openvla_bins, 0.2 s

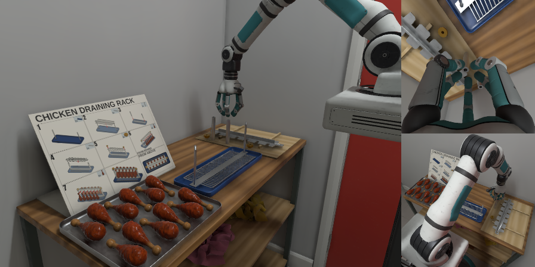R 126 -91 1265, -2 95 30, -82 -19 54, 29, tips 0 -24 146, 20 -7 145, 12 17 145, -12 17 145, -20 -7 145. Base. Camera 1234, 2 -95 -30

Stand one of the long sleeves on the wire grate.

130 132 140 128 128 128 52 128 127 129 129 127 129 129 129 129 127 129 129 127 127 129 128 128 128
